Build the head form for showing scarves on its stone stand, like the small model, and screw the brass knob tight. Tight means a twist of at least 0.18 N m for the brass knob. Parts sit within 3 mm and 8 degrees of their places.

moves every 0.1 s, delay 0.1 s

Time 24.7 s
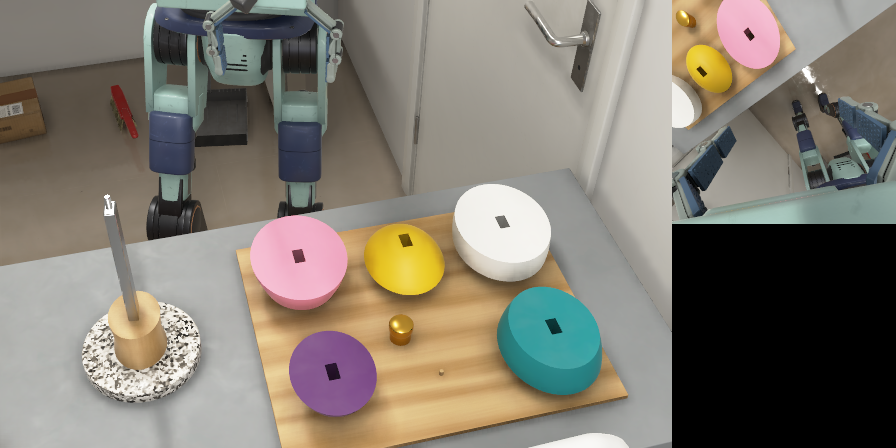C545 R484695518500600501401500512138e463580590

hold
B501500505
B505501518
B509502535
B513504550
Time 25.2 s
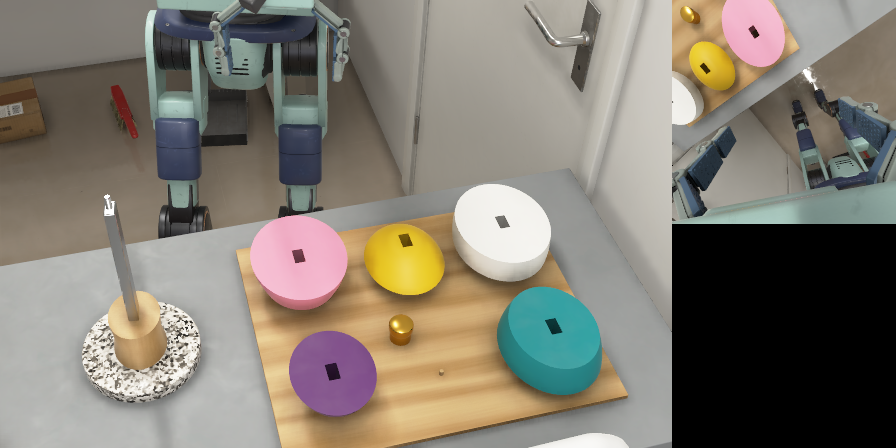C545 R488695517501600500400500508138e464580590

B516504561
B518505566
B517504563
B515504559
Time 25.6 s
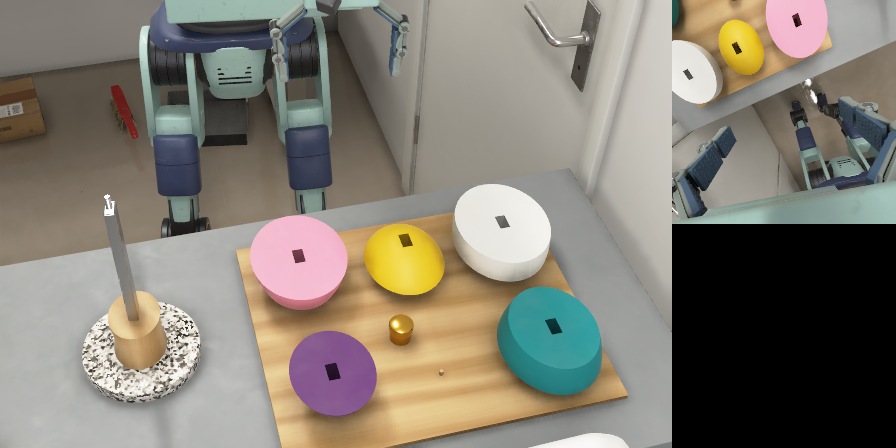C545 R509695517500600501401500490138e471580584

B512503548
B509502533
B504501515
hold
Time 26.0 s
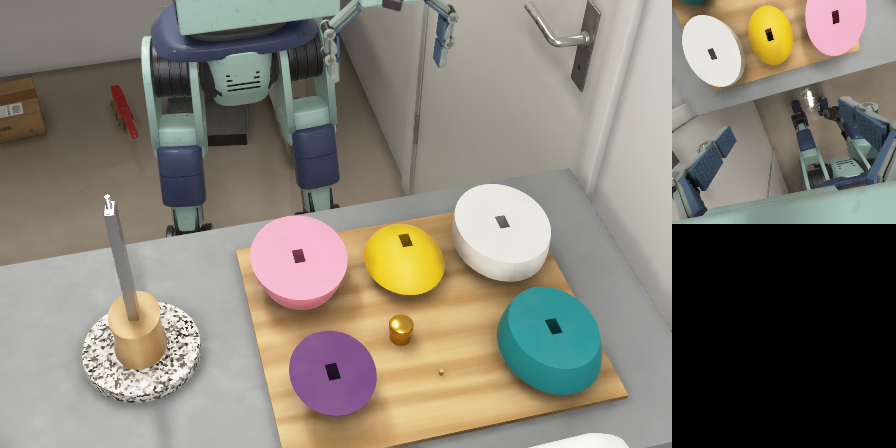C545 R523695520500600501403500477138e478580581

hold
hold
hold
hold
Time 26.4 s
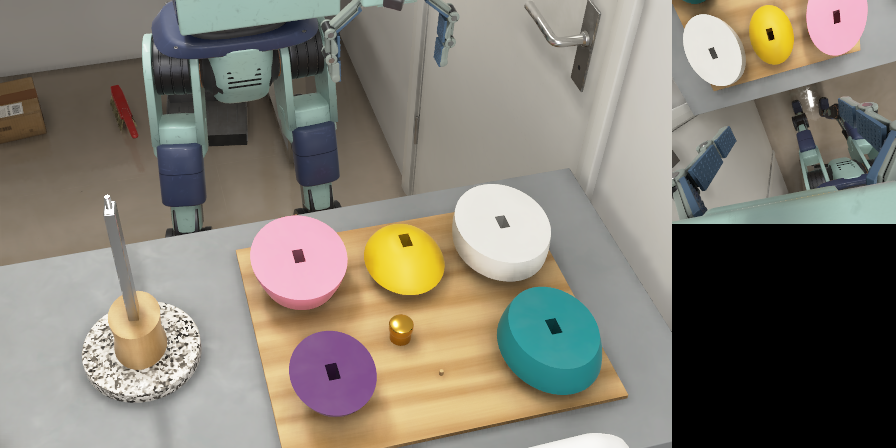C545 R523695520500600501403500477138e478580581

R497506489498500499500
R494512476495500499500
R491519464493500499500
R489522457491500498500
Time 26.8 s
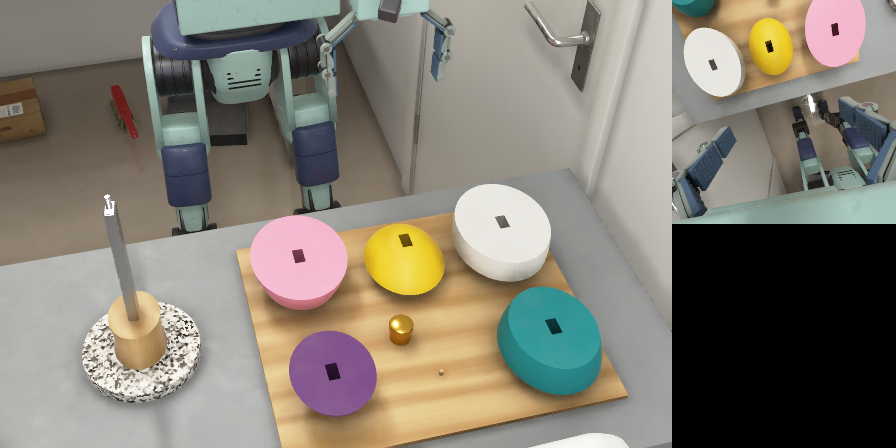C545 R521698513501600496403500477138e478581579

R489524454490500497500
R488524452489500497500
R488524452489500498500
R488524453489500498500
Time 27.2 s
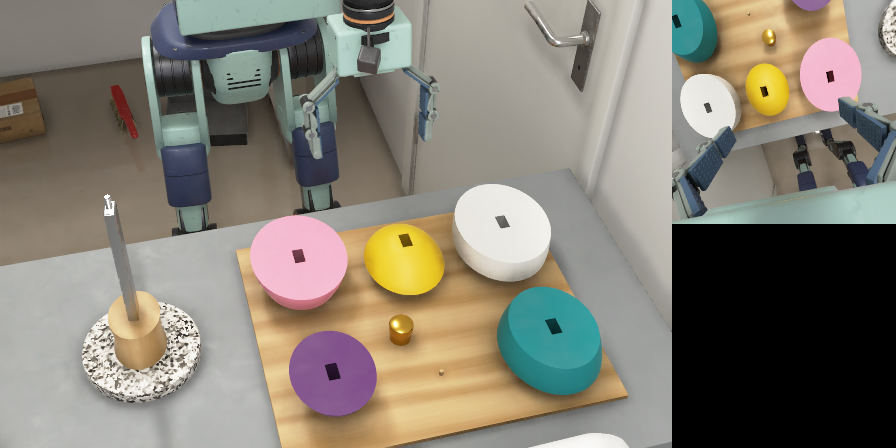C545 R515709493505598482403500477138e480585568

R488524453489500497500
R488524452489500497500
R488524452489500497500
R488525451489500498500
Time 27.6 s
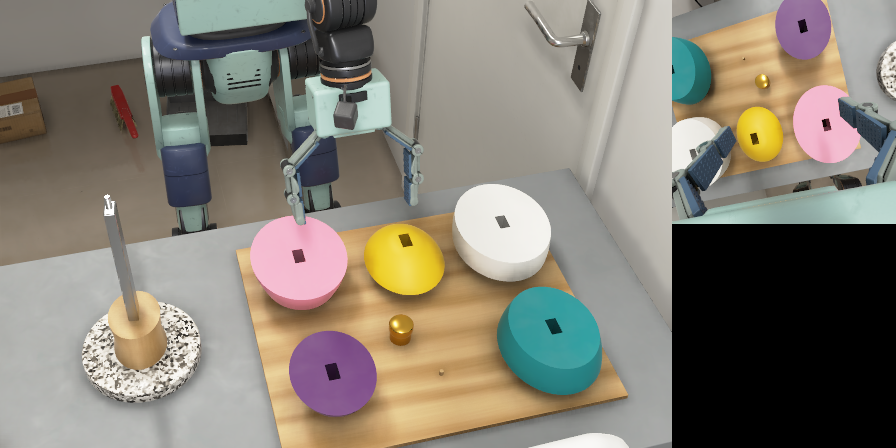C545 R510720472508594467403500477138e482592556

R488524452489500498500
R489524452489500497500
R488524453490500497500
R489522457490500498500
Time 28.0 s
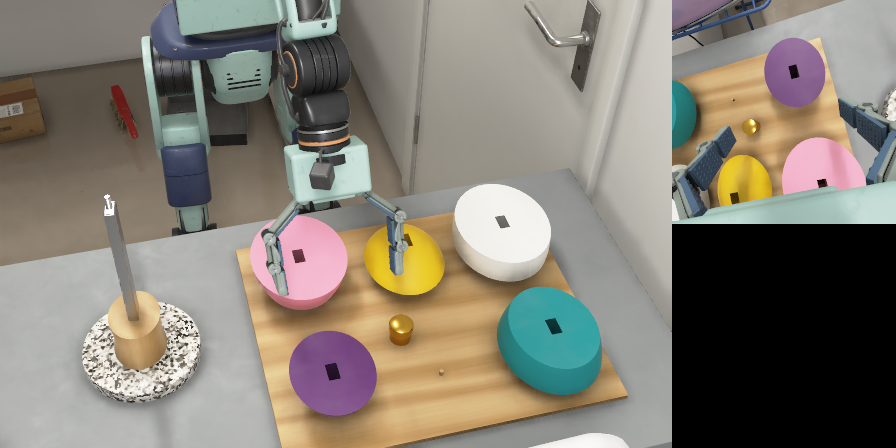C545 R504731451511588454403500477138e481603542

R492517466492500498500
R495512475494500498500
R497506487496500499500
hold
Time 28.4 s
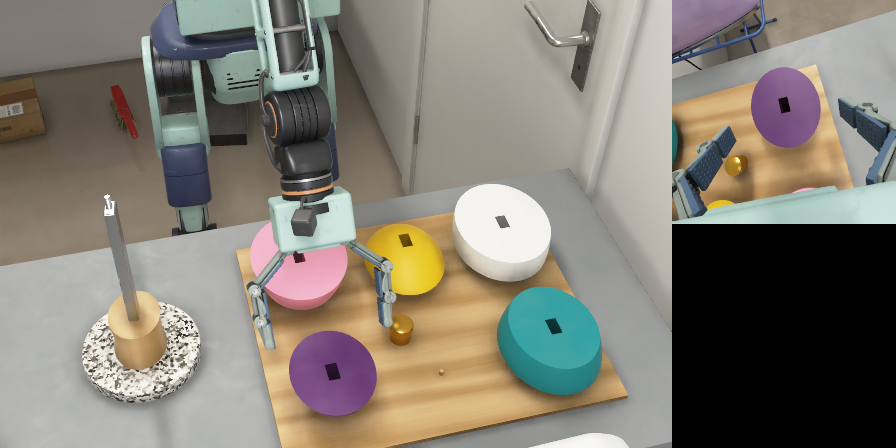C545 R501738438513583446403500477138e479613533

R501499500
hold
R500501499500500500493
R501507496500501500500
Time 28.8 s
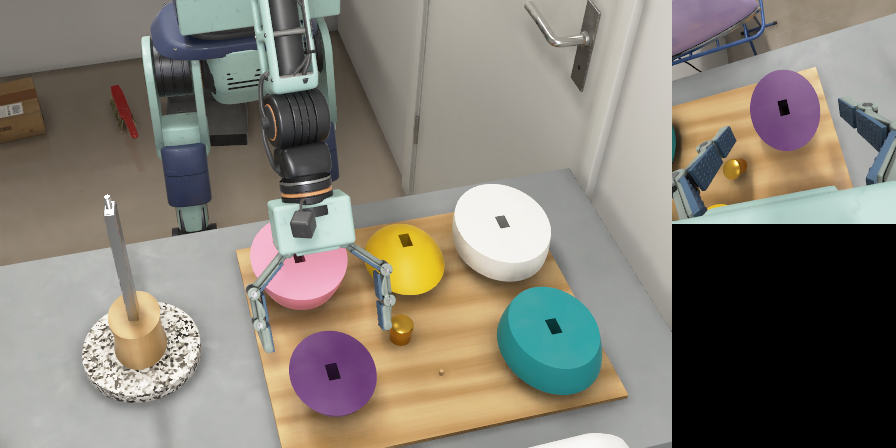C545 R501738437513582445403500477138e479614532

R502514492500502500491
R503517490500502500500
R502515490500502500500
R502511492
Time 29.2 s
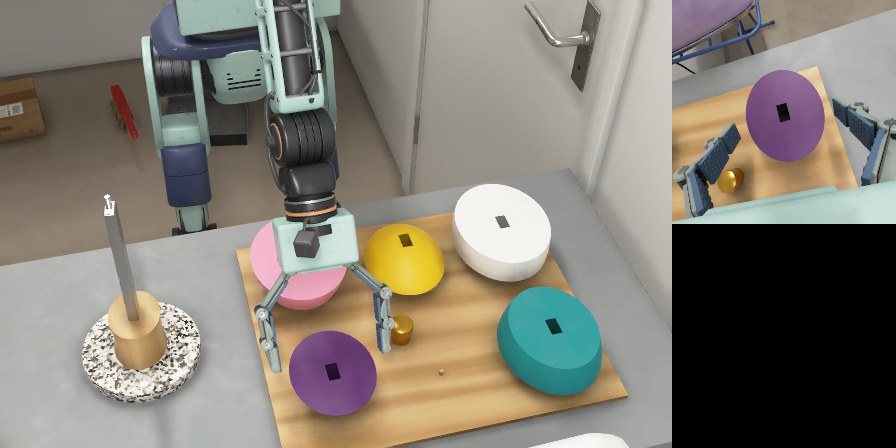C545 R502744434512582445402500480128e481619529

R502509493
hold
hold
hold
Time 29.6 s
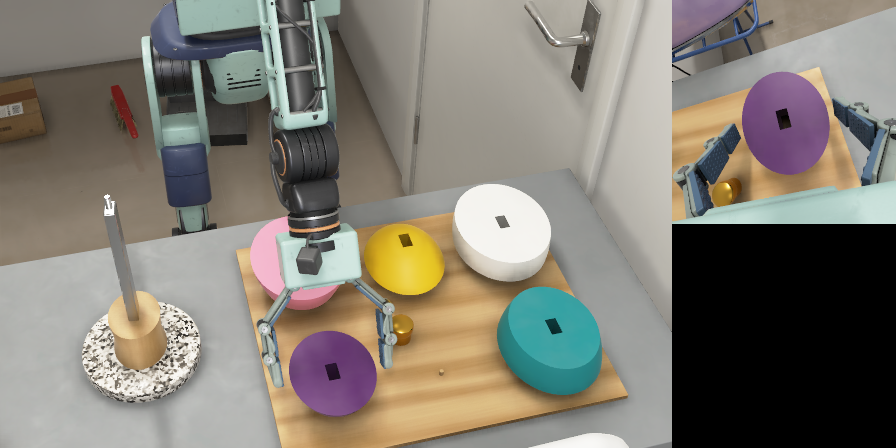C545 R502747431511583445402500480128e483623527

R500500500500500500460
R500501500500500500460
R500500500500500500460
R500500500500500500460
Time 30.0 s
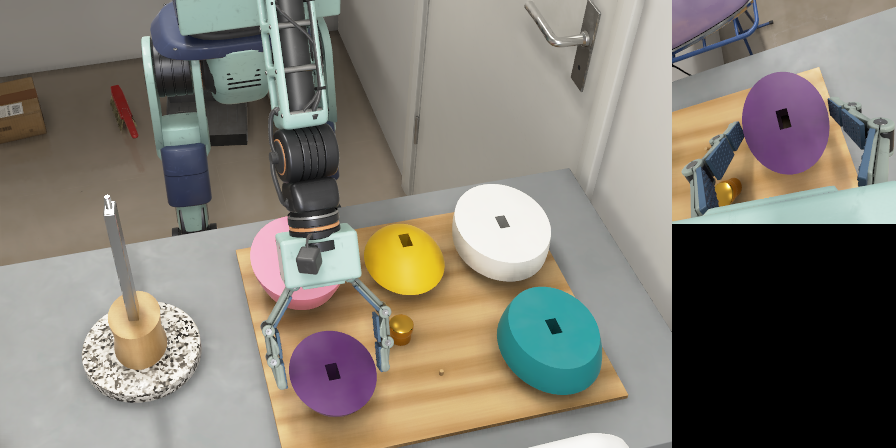C545 R502747431511582444402500480112e483623527

R500500500500500500460
R500500500500500500490
R500500500500500500490
R500500500500500500490
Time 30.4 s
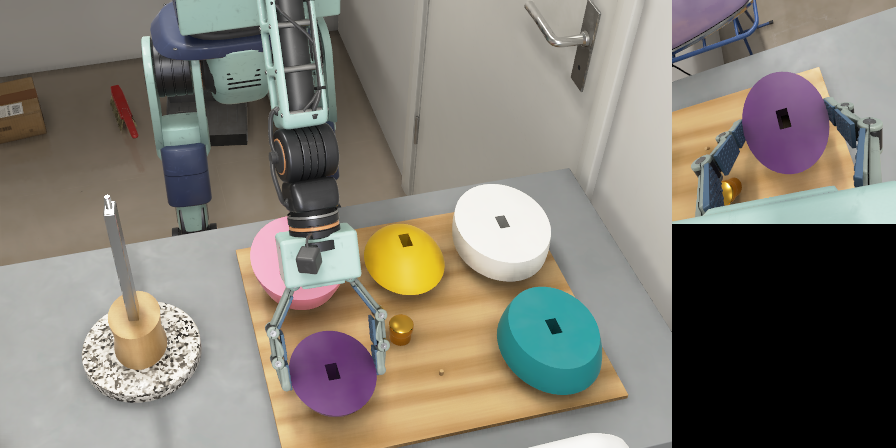C545 R502747431511582445402500480107e483623527

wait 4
R500488500
R500474500
R498460500
R495451501
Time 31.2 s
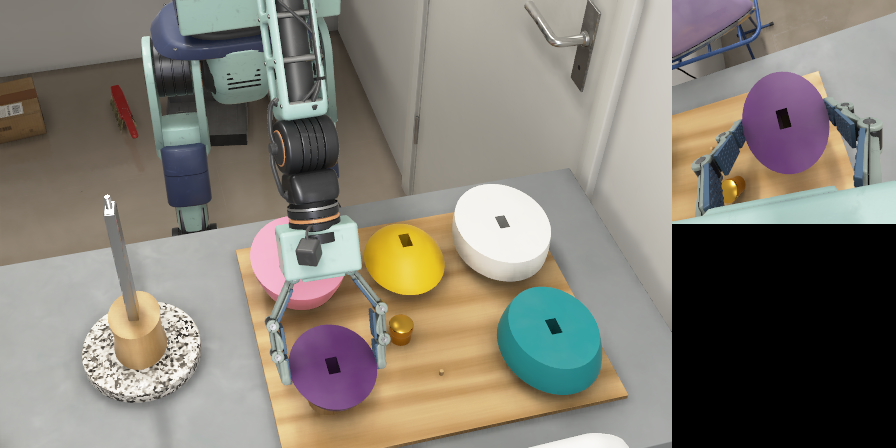C545 R502742431511582445402500480107e482619529

R490449503500501500500
R485449505
R480450506500502500500
R478452506
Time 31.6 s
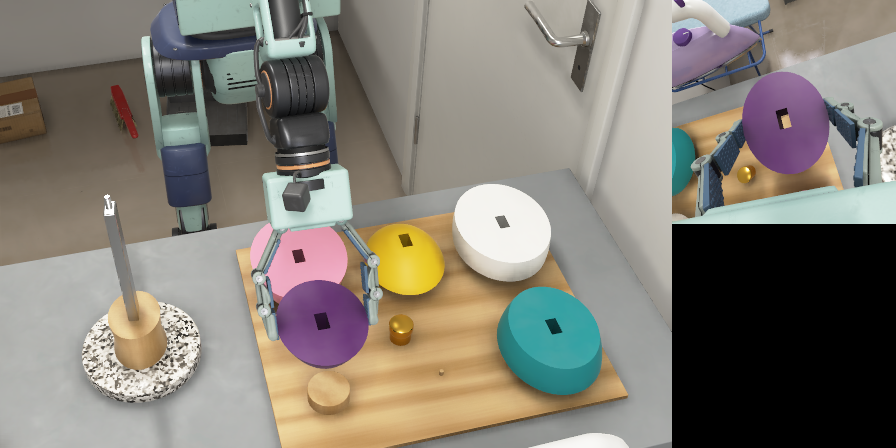C545 R498720433511582444402500481107e476606538

R479452506500502500500
R478453507
R477453507500502500500
R474454507500502500500
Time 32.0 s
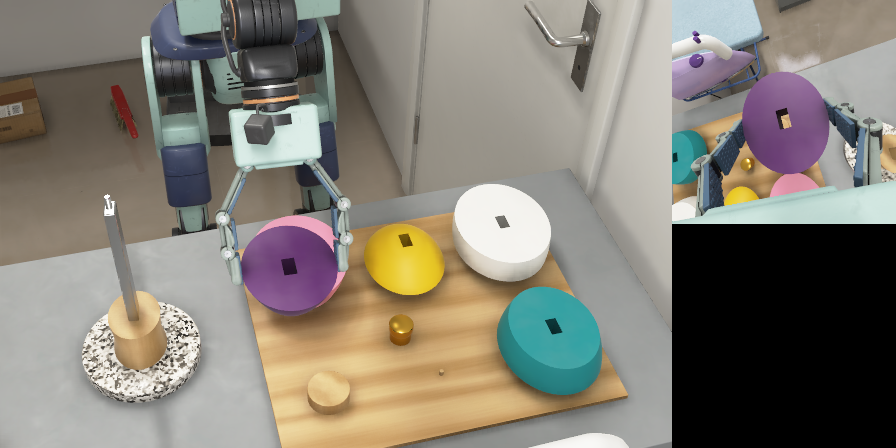C545 R489699436509582444401500484107e468595549

R469458508500502500500
R465464510501502500500
R458472513
R454480514500501500500
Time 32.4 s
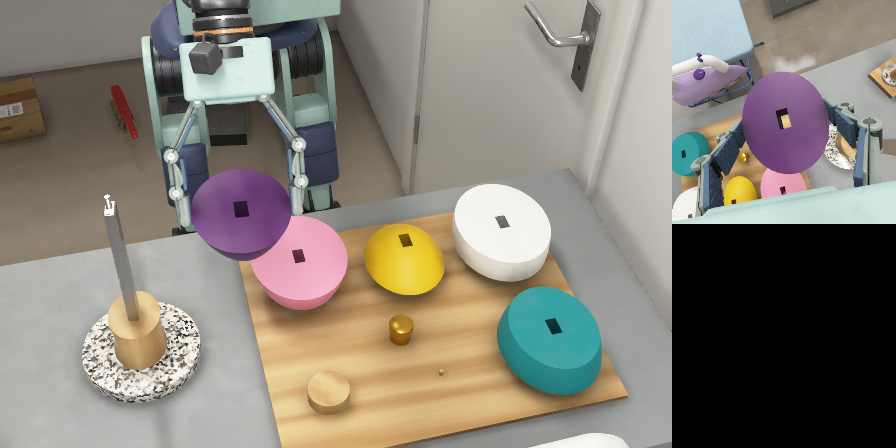C545 R476680440508583444401500487107e462588559

R452489514500501500500
R451496514
R451502514500501500500
R454504514
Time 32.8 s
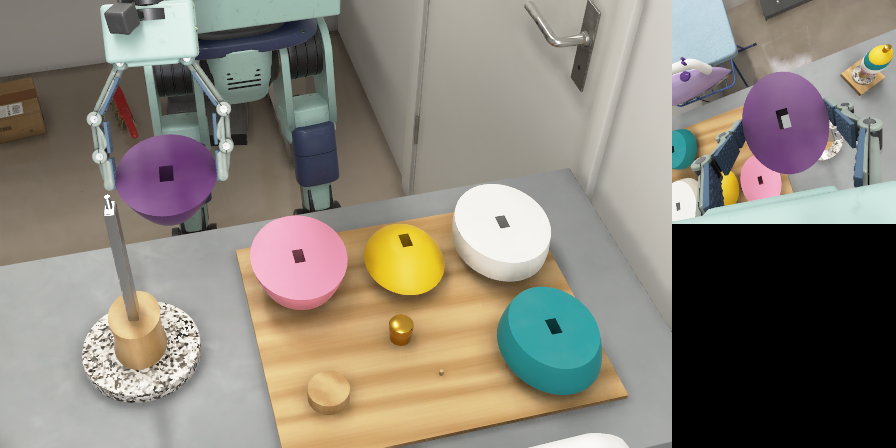C545 R455675446507583444401500488107e454585567

R464503511500501500500
R475502508
R488502504
hold
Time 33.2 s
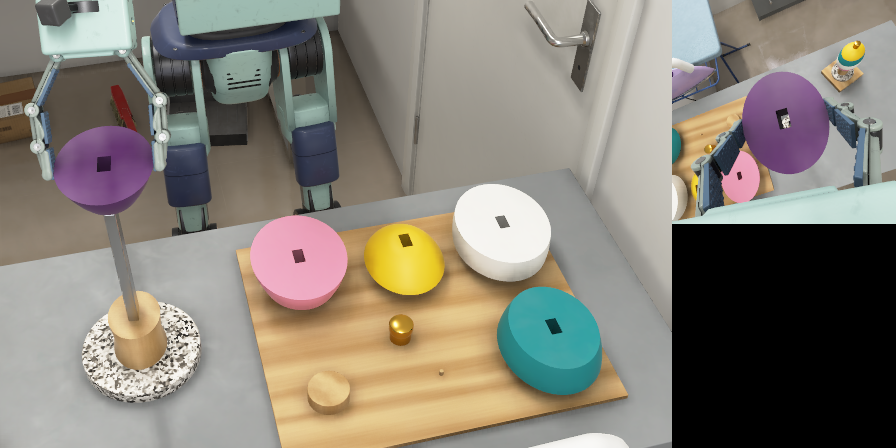C545 R439676451507582444401501489107e448584570

R500500500
hold
hold
hold
R501506500500501500500
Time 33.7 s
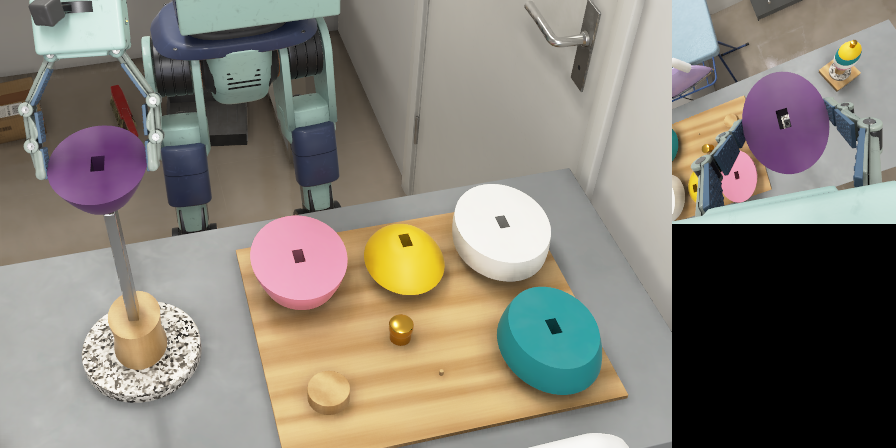C545 R438676452506583444401500489107e448584571

R501512500
R501515499
R500513500
R500511501
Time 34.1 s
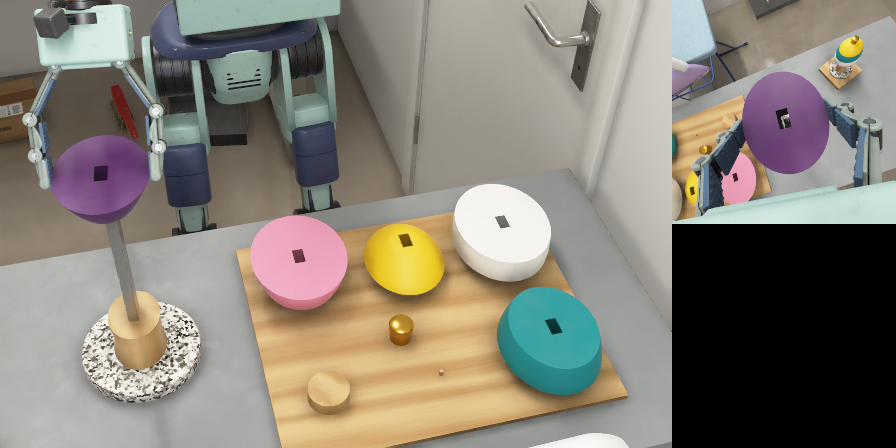C545 R438681451506583444400500490107e447585569

R500510501
R500514500
R500520500
R500528499499500500500
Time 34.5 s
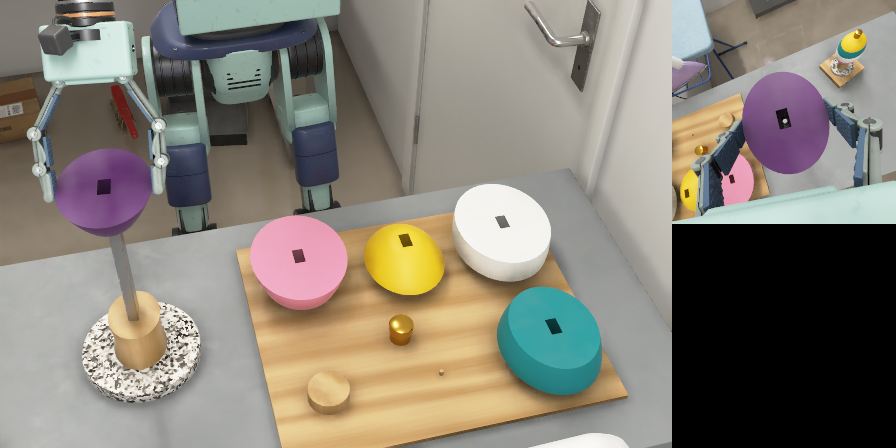C545 R438686452506583444400500490107e446586567

R500536500
R500540499
R500542499
R500541499
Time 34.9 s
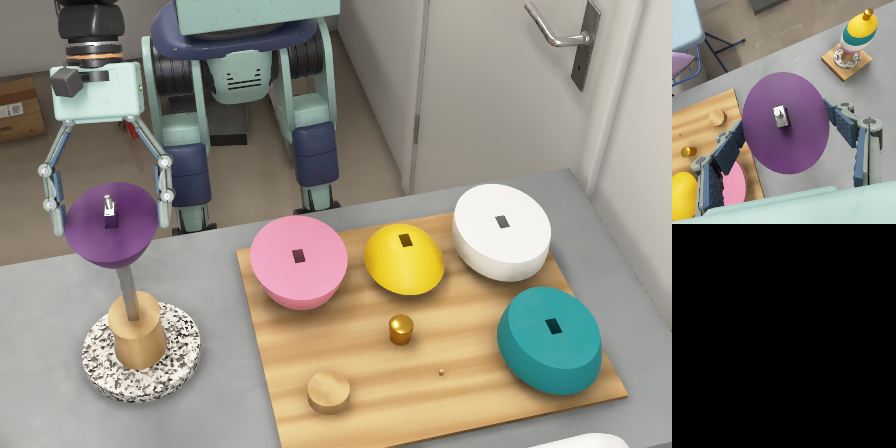C545 R438701452506582443400500490107e442590561

R500541499
R500540499
R500540499
R500534499
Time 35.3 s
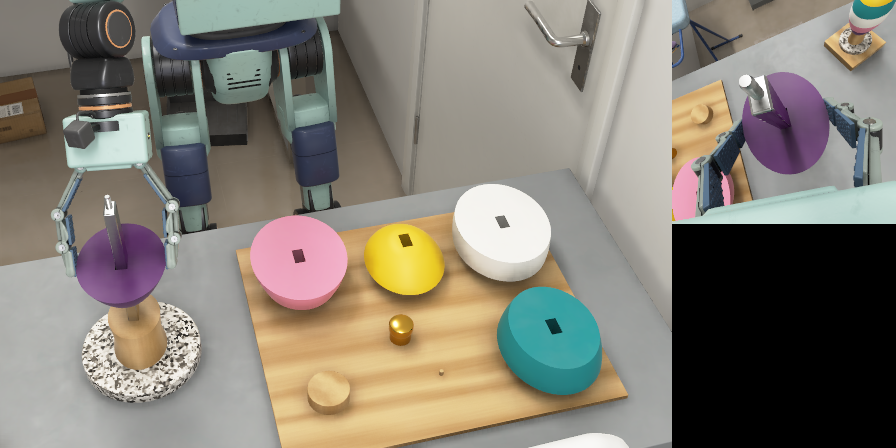C545 R438719452506582443400500490107e435598552

R500526499
R500517499
R500510499
R500505499
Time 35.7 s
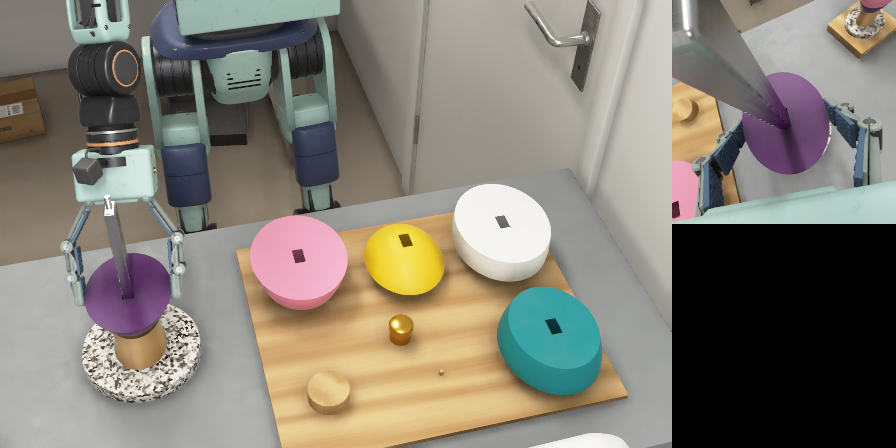C545 R438731452506582443400500490107e431605546

hold
hold
R500501499501500500515
hold
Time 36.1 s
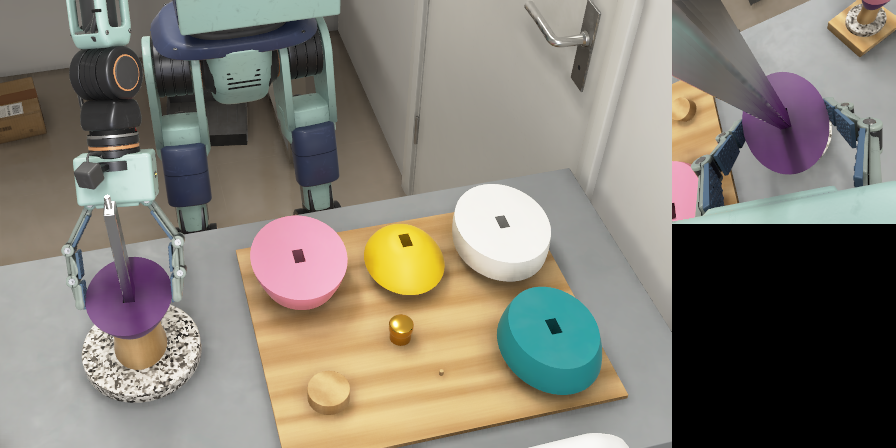C545 R438732452506582443400500490107e431606546

hold
hold
hold
R500500500
hold
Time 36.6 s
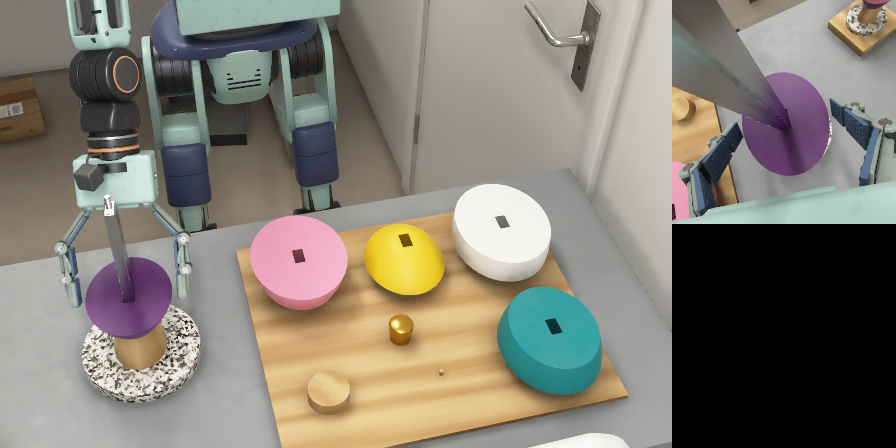C545 R438733451506582444400500490122e431606545

hold
R499491506500500500504
R499481514500500500512
R499471521
R501465525500500500510
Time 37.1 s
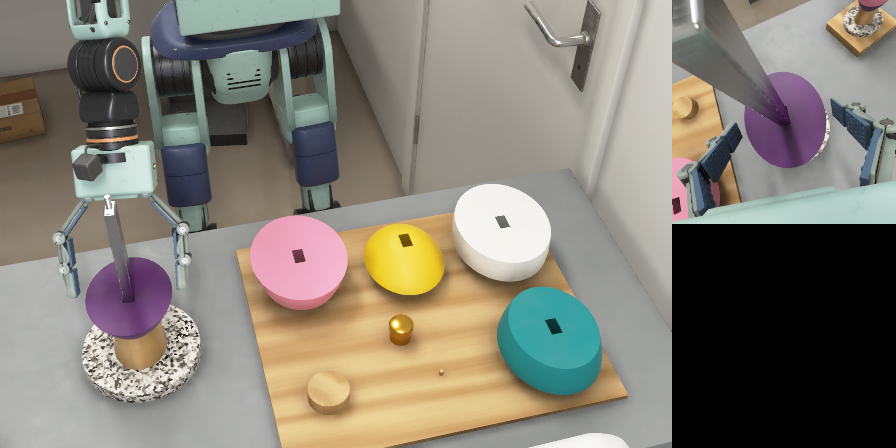C545 R438729454506582444400500490128e431603549

R514469524500499500500
R530476520
R543488514500498500500
R548497509
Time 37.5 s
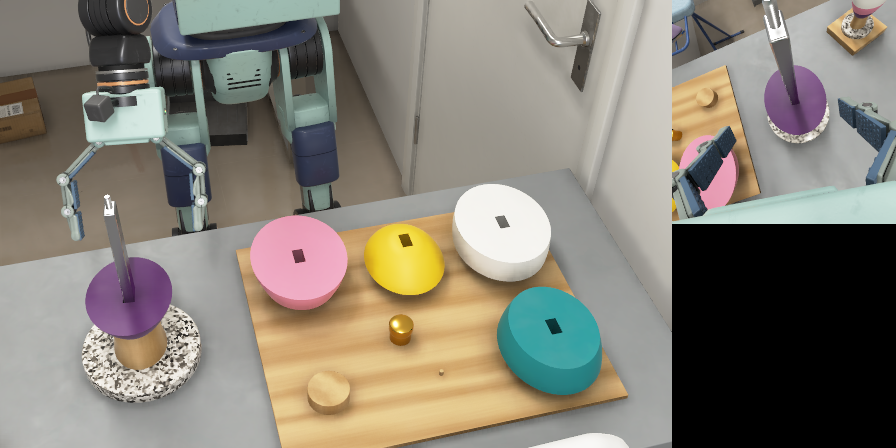C545 R444716464506582443401500490138e438592561

R548505509501498500500
R548509512501497499500
R545515516500497499500
R540520520500497500500
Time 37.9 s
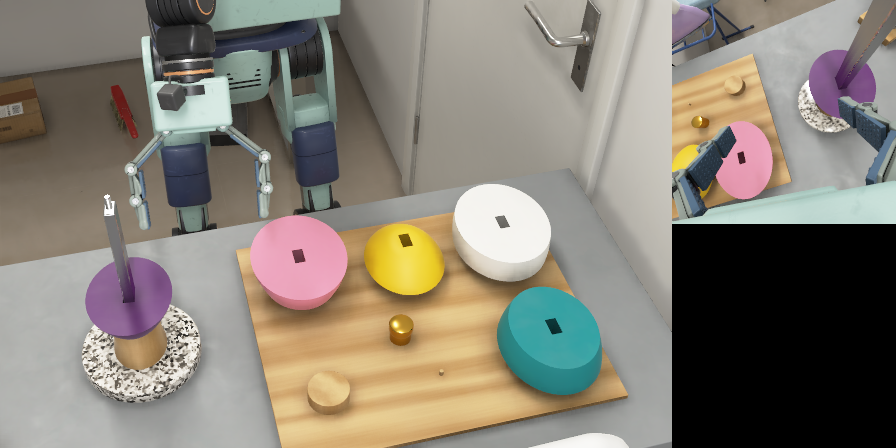C545 R465717469508582444401500486138e451589560

R535526524500497500500
R531529525500496500500
R527530525500496500500
R525529524500497500500
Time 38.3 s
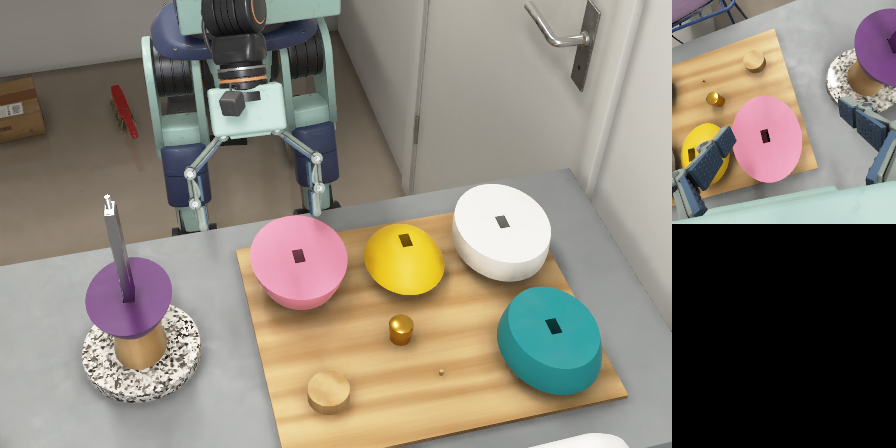C545 R480727479510582444402500482138e457591554

R519522519500498499500
R513515513501498499500
R506507507
R502502502
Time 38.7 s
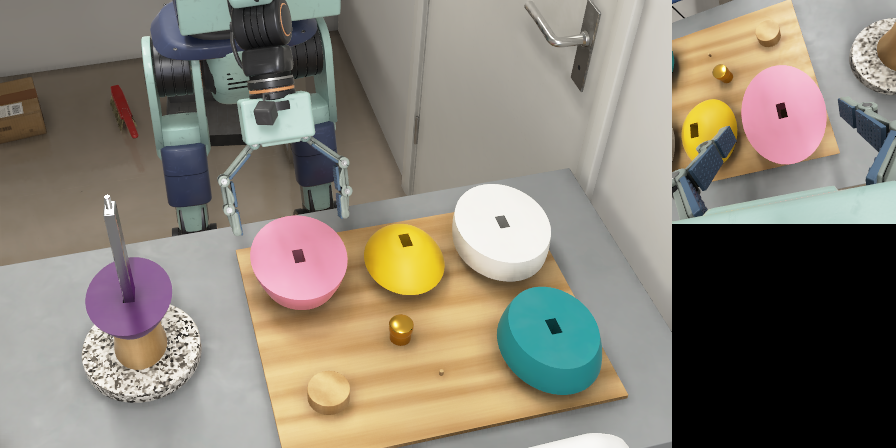C545 R489737487512582444402500478138e459597547

hold
hold
R500511497
R501521494500501500500
